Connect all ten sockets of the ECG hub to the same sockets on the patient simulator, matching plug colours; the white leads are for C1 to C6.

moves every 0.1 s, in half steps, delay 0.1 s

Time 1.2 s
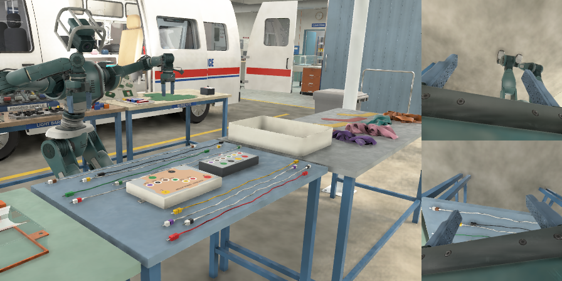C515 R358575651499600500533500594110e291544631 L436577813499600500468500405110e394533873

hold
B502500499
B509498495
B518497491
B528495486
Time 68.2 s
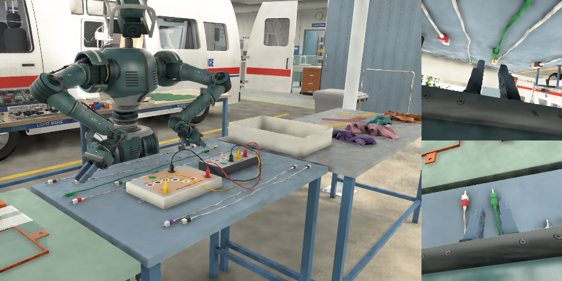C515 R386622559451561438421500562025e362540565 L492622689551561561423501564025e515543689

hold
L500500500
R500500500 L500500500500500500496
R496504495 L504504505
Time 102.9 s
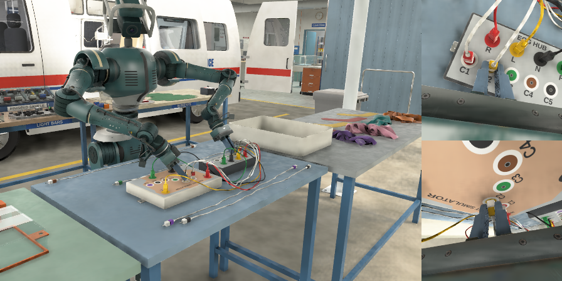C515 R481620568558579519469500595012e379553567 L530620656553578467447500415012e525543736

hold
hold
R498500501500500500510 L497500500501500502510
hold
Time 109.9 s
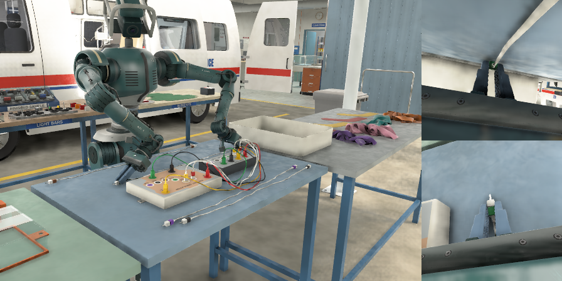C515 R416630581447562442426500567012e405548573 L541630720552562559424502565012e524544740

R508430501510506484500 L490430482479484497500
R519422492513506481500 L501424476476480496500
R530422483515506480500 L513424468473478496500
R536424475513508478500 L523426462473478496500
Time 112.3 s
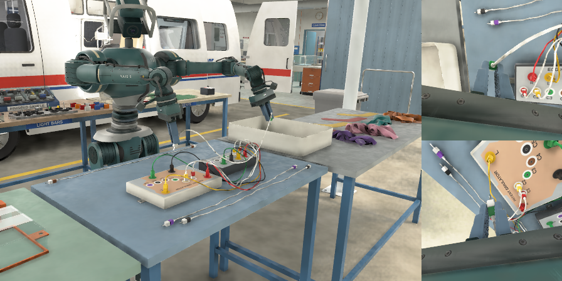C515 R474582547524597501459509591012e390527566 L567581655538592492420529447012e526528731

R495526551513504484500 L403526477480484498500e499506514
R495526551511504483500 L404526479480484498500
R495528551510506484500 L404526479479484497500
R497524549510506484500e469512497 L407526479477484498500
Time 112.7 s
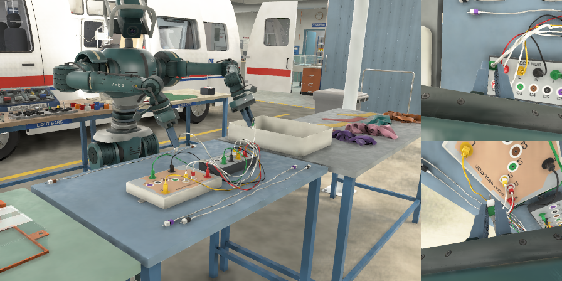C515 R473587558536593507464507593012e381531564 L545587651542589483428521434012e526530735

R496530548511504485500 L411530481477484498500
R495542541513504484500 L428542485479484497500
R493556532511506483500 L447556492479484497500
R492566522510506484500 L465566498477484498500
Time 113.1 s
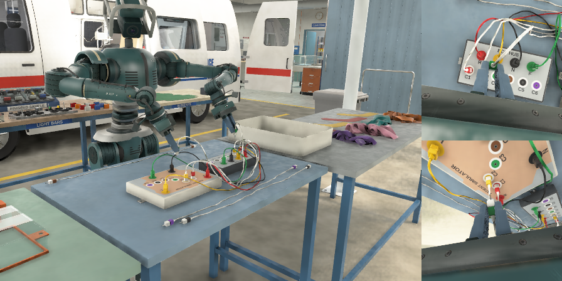C515 R472595567548587513468503595012e373536564 L528595648546585474437511423012e526536732

R492568515510504484500 L478566502479484497500
R493554511508504488500 L487552503485488497500e496530501
R495534507504502492500 L493534504489492499500
R497516503502500496500 L497516503
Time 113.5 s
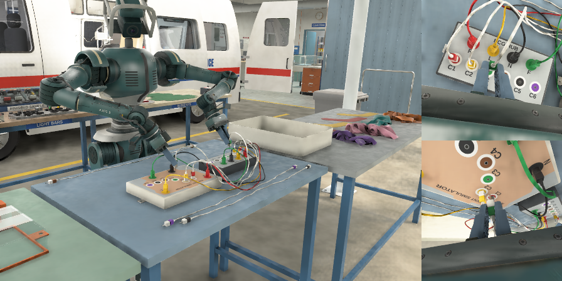C515 R471608571557580517472500596012e368543565 L523607648551580468446501416012e525545732

hold
hold
L502500499
hold
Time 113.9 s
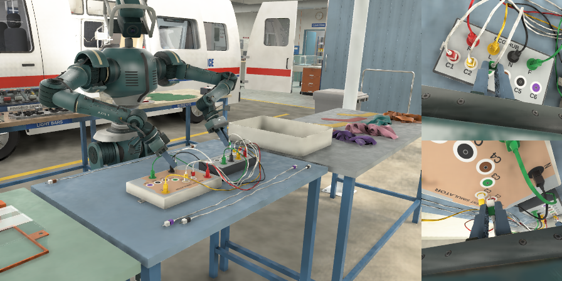C515 R470609571558580517472500596012e367544565 L523609648551580468447500415012e524546732

hold
R500506500 L501506502
R500514500 L500512503
R500520500 L500520503
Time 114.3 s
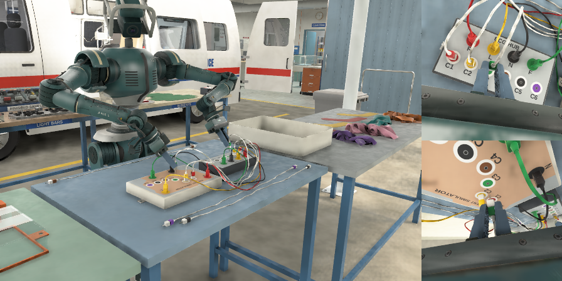C515 R470610571558580517472500596012e367545565 L523610648551580468447500415012e524546732

R502524499 L500524503
R500526497 L498526501
R500524500e506502501 L500522500
R501516502 L500518500
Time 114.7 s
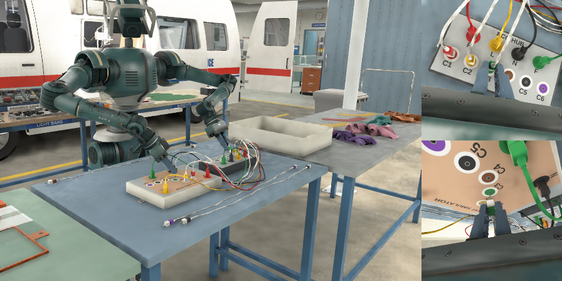C515 R470615571558580517472500596012e368547566 L523615649551580468447500415012e524549732

R500510500 L500512500
R500508500 L500510500
hold
hold
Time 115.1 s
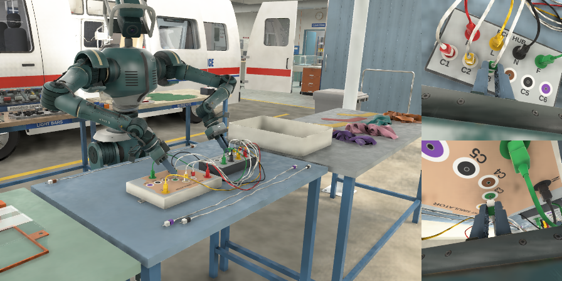C515 R471617571558580517472500596012e369547566 L523617648551580467447499415012e523550732

R500518500 L501516502
R500530500 L501528502
R500534500 L500532500
R500538500 L500536500
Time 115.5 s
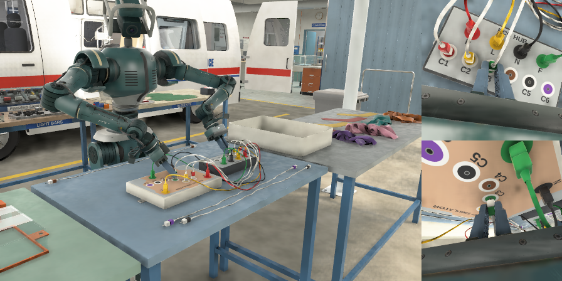C515 R470618571559579517472500596012e369548566 L523618649552579467447499415012e523551732

R500538500 L500532500
R502528499 L500528500
R500516500 L500516500e503494497
R500504500 L500504500
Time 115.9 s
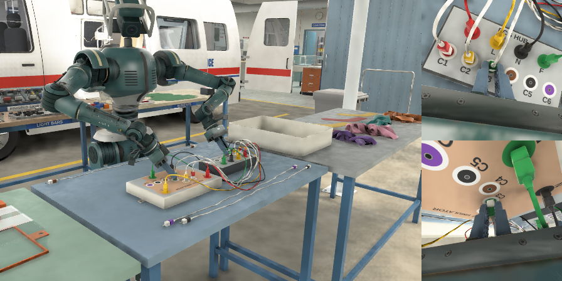C515 R471619571560578517472501596012e369549566 L523619648553578466447499415012e523552731

R500500500 L500500500
hold
hold
R500500500501500502510 L500500500500500500510
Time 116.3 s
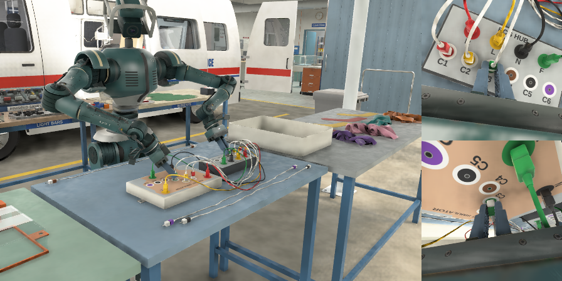C515 R471619571558580517472500596012e369549566 L523619648551580468447500415012e523551731

hold
hold
hold
R496494498 L497494503
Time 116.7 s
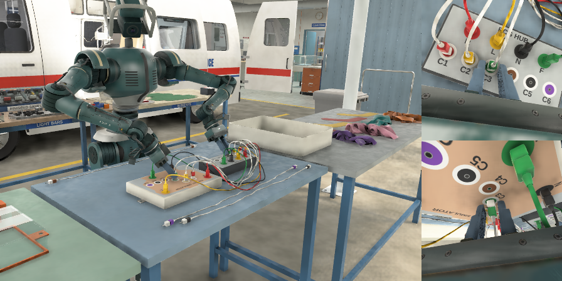C515 R471619571558580518472499596022e370549566 L523619648551580468447500415022e523551731

R489486496 L492486506
R479474494498500501500 L483472511503502500500
R470460492497500503500 L474458516
R463452487495498507500 L474454519508506501500
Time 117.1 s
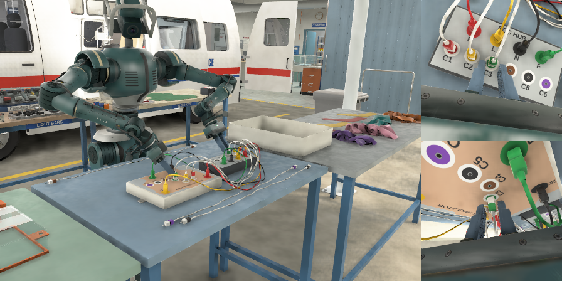C515 R467615570557580517472500596022e367547566 L520614650551580468446500416022e524550732

R461454488493498514500 L481458521518512503500
R461460488491496518500 L489460517524518504500
R463464487490494522500 L491462518528520505500e507456496
R463464487488496526500 L493464519529520507500e506458495
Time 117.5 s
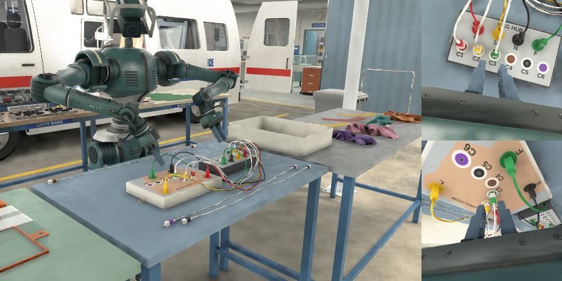C515 R459605567548587513469503595022e360541565 L516605655546585474437510423022e525544734

R463464490488496526500e500468497 L494464518528522505500
R463464490486494524500 L495466519529522504500
R461466491488494523500 L492468522531522506500
R452478496489494525500 L485478526531522506500
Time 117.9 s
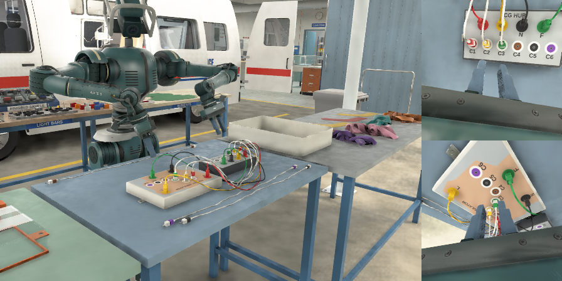C515 R451597565531595506465506593022e360534565 L515597659540591487425524438022e526535733

R440490500488496526500 L480490532529522504500
R430502507486496524500 L472502539529522504500
R424510512488494523500 L468510543529522504500
R421514514489494525507 L466514544531520506505
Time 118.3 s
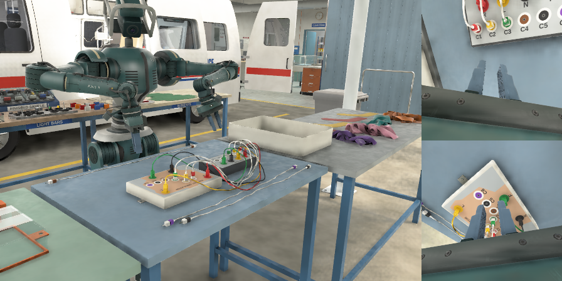C515 R437596566513599497460507592022e357531565 L510596667535593501415533459022e526532732

R419516513488496526500 L465514545531520506500
R419514513486496524500 L465514545529522504500
R418514514488494526500 L465514545529522504500
R419514516489494525500 L466514547531522506500e500502479
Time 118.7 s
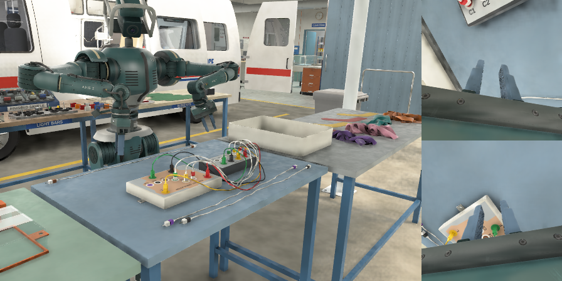C515 R419599569494599488456508589029e350532567 L502599677534593516409537482027e526533729

R421514514488496523500e474498509 L466514547529522507500e498494473
R419512513486496524500 L465512545528522505500e500486469
R419512513488494526500 L465512545529522504500e499488459
R421514514489494525500 L468512545529522504500e494484453
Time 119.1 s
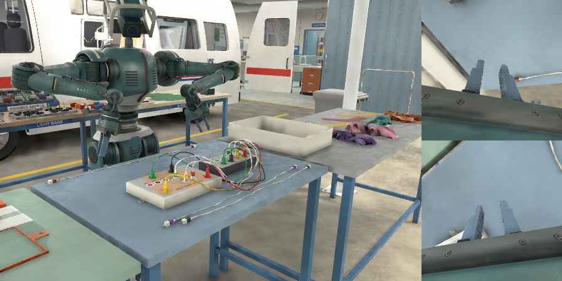C515 R401602572477595478451508587029e343532570 L495602687535589531406535506027e526532723

R421512514489496525500 L469512544529522504500e494492453
R423516514488496526500 L468516543531520506500e493512451
R429522518486496524500 L467524541531520506500
R436530520486494524500 L468530537529522504500
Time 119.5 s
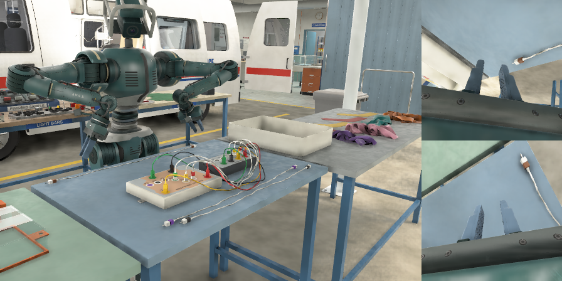C515 R384605575461587469446506584029e338534572 L488605697538581544408528529027e525531713

R440538522488494523500 L469536534528522505500
R444542523488496523500 L470542533529522507500
R444542523488496526500 L470544533529522504500
R446542522489494525500 L470542530529522504500
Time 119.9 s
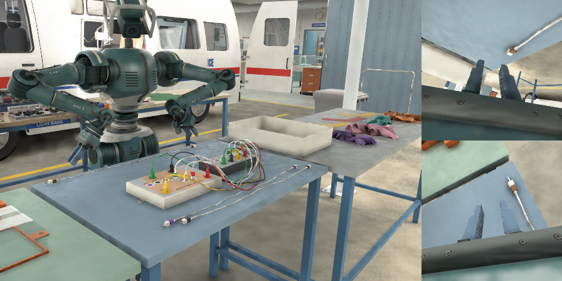C515 R371613580447575459442504582029e339538572 L481613705544571555414515549027e521541702

R448540522490494522500e541530489 L472538529528520505500
R457532520490496519500e538530492 L476532525522518505500
R470522514492498512500e524526498 L483524517515512503500
R484512508495500507500 L489514509508506501500
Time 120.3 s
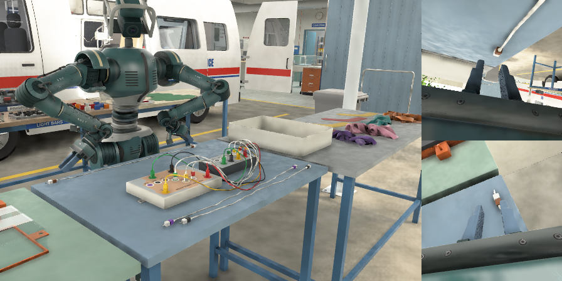C515 R360621585438562452439501579029e347545569 L475621711551562560422502563027e514553693

R494506502500500503500
hold
R500500500
hold
R496502498 L504502505
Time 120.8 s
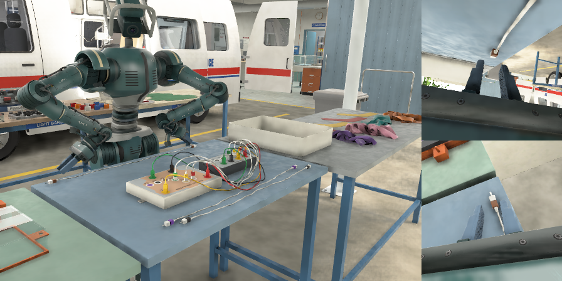C515 R359622586437560451439500579029e349547569 L474622712552560561423501564027e512556691

R492508494500502500500 L509508514501496502500
R485514489500504500500 L515516521501494502500
R480520485500506500500 L520522527500492500500
R480526485 L519524529500494500500
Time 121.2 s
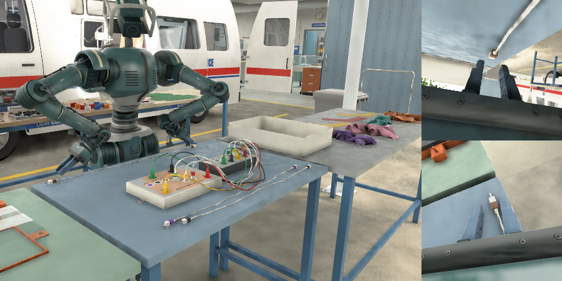C515 R357624584436560452440500580029e347547570 L476624714550560563422500562027e514556694

R483528489500502500500e492510506 L515528521500496500500
R487526490e492512506 L512526514
R491522492e494510505 L506520510
R493512495 L504512507
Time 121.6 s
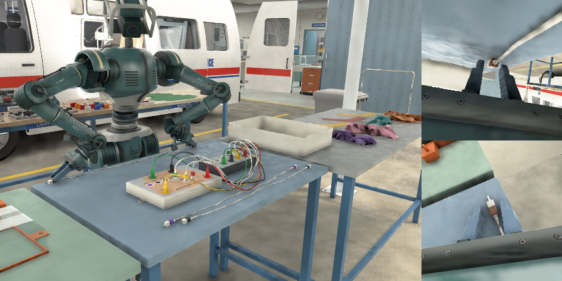C515 R353630581435560453442500581029e345548571 L480630719547560564419500559027e516557699

L503506503
R497506497500500500486 L503506503501500502473
hold
hold
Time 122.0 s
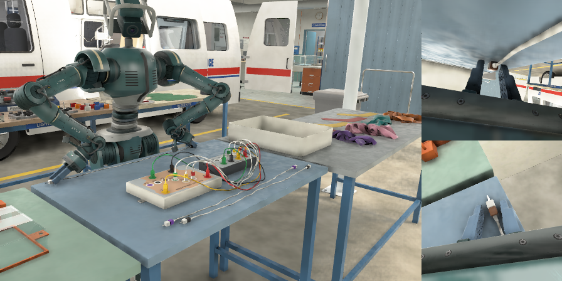C515 R353631581435560453442500581028e345548571 L480630719548560564420500560022e516557699

hold
hold
hold
R497506500502500499485
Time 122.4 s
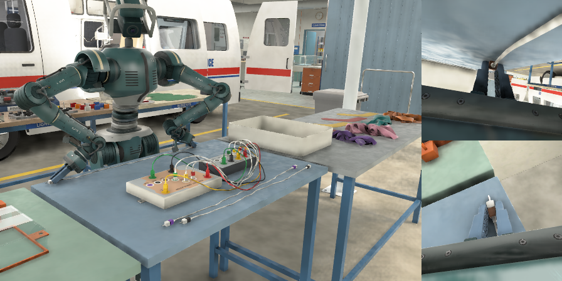C515 R353631581435560453442500581015e345549571 L481630719548560564420500560012e516557699

hold
hold
hold
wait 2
R503492500502500496500 L495494504496496501500
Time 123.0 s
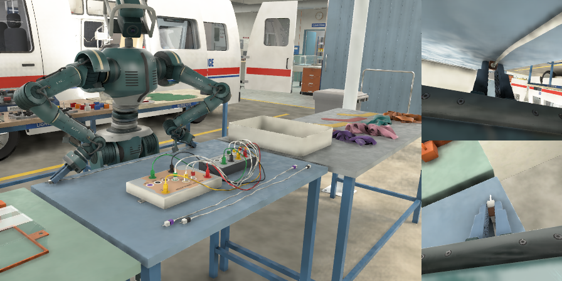C515 R353631581435560453442500581012e345548571 L481630719548560564420500560012e516557699

R510476499505502493500 L494478502490492501500
R523450499507504489500 L496450495486490499500
R533432496507504484500 L500430487482486497500
R542426485510504481500 L515426474478482495500
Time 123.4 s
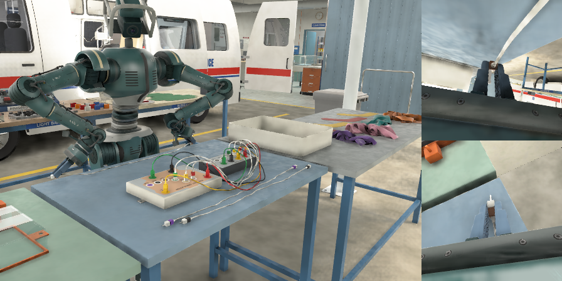C515 R356623581439566457443501582012e340544572 L480623719544565562416505554012e518553702

R552428472510504481500 L532428463476480494500
R560432463509504479500 L545430452475480495500
R562434456510504478500 L555434444475482495500
R562434453510504478500 L559434443475482495500
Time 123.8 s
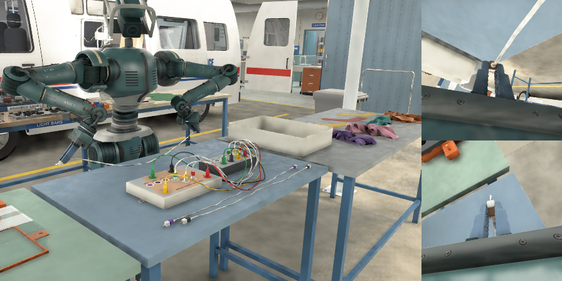C515 R368607574449578464446503584012e330536577 L487607710538575554410517539012e524536712

R564436452510504478500 L561434441476480494500
R567436452510504478500 L561436441476480494500e497440549
R567436452509504479500 L561436441474482493500
R565436453509504479500 L562436440474482493500
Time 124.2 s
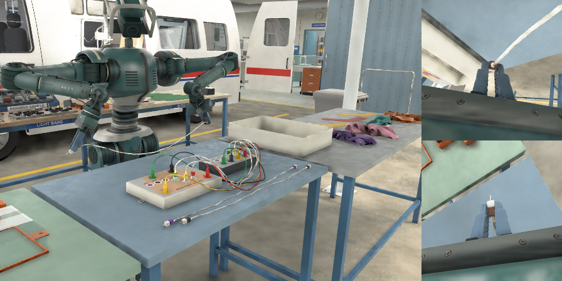C515 R382593563462588472449505586012e329532577 L500593697534583545406527521012e525521725

R567440452510504478500 L562440440475480495500
R573452450510502478500e537482479 L564454436475482495500e495488512
R579468447509502479500 L567470431476482494500e498488501
R586484444509504479500 L572484427476482494500e498490486
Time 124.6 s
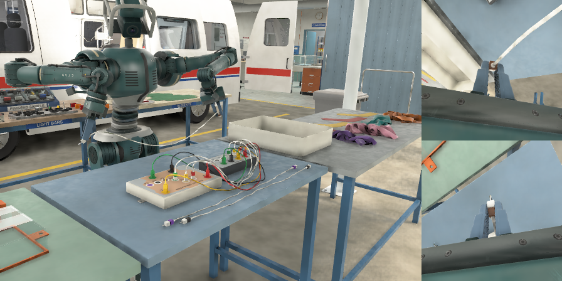C515 R398581552476595480452506588012e336529573 L514581683531589533405532502012e524515732

R590494443509504479500 L572492424476484494500e500498479
R592498441507504481500 L574498423475484495500e501502473
R595500442507504481500 L574500423475484495500
R595500442509504479500 L572500421476484494500
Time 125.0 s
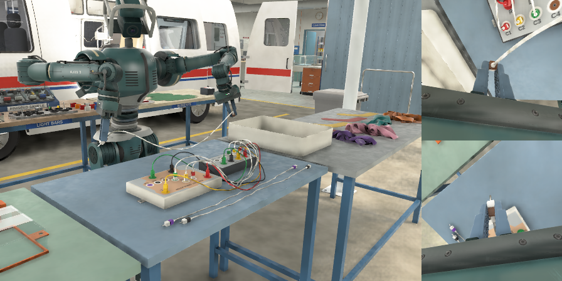C515 R418579539490599488456506590012e350527567 L530579666531593520408534483012e524514728

R592500441509504479500 L572502421476484494500
R592500441509504479500 L572500421476482494500
R592500444509504479500 L571500423476482494500
R588502455507504481500e581502500 L560504429476484494500e495510457
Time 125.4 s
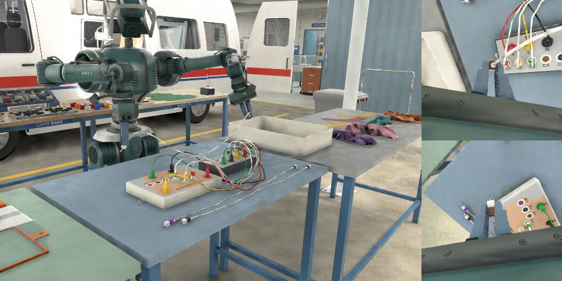C515 R438579526505600496460505592012e367527564 L546578648532594508413533464012e524516719

R579506473507504481500e568502503 L544506437475484495500e496510467
R561512511507504481500 L504514458475484495500e499508490
R542522551507504481500 L466520479476484494500e503506513
R528526581509504479500 L439524496476484494500
